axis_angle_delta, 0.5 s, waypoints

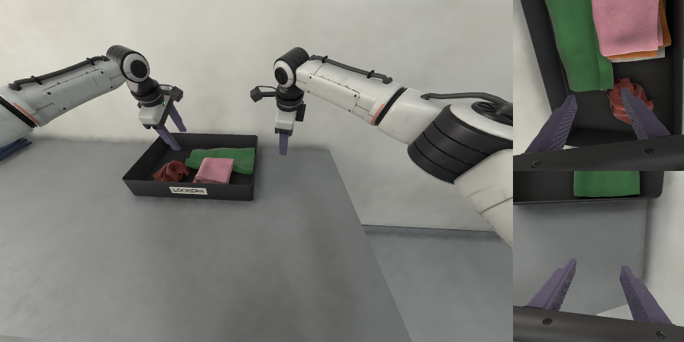R 661 -41 183, 34 -6 -94, 92 -16 34, 70. L 649 334 186, 35 1 -94, -94 -3 -35, 71. Base. Head 6 43. Camera 153 8 514, 73 7 -68, 10 -100 0

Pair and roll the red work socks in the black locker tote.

right position: 0.1 0.6 0.0; rotation: 0.00 0.00 1.00 0.5
left position: -0.3 0.8 0.0; rotation: 0.02 0.40 0.92 0.2
head: 1.0 -0.4
